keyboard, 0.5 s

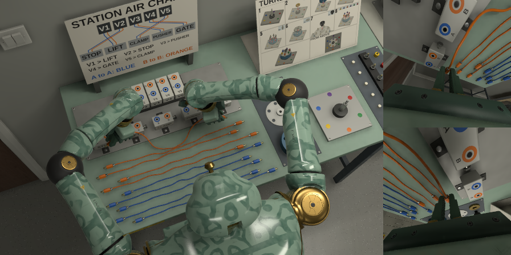R 145 1403 649, 43 90 5, -10 -1 99, 12. L -223 1376 540, -34 91 -24, 58 1 -81, 12. Base. Camera 1461, 3 92 39, 100 -3 0

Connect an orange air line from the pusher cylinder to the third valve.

R> a21 r33 w4 i2 e18 j29 x12 L> d47 r49 w74 i21 q18 l21 x11
